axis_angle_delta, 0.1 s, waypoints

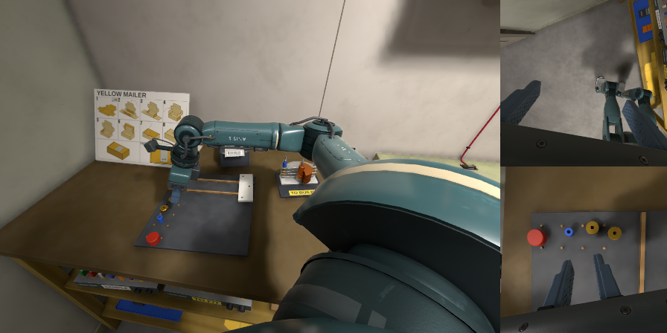R 515 -222 96, 23 27 -93, 76 -65 0, 28. L 402 420 359, 0 0 -100, 0 -100 0, 110. Base. Head -48 37. Camera 88 -65 500, 53 -59 -60, -74 -67 0

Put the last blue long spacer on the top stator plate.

right position: 1.9 5.0 -2.5; rotation: -0.46 0.47 0.75 1.3
left position: 0.0 0.0 0.0
base: 0.0 0.0 0.1
head: 0.4 0.0
